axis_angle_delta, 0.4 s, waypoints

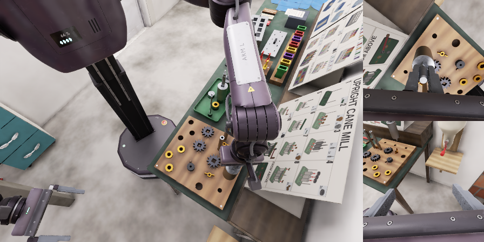R 463 -284 213, 47 67 -57, 82 -57 0, 110. L 605 210 184, 0 0 -100, -51 -86 0, 16. Base. Camera 680 18 766, -47 20 -86, 53 84 -9

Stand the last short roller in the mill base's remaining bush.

right position: -0.1 0.1 0.0
left position: -9.1 13.8 0.9; rotation: 0.00 -0.02 1.00 8.2; gripper: 0.7
base: 0.0 0.0 0.0
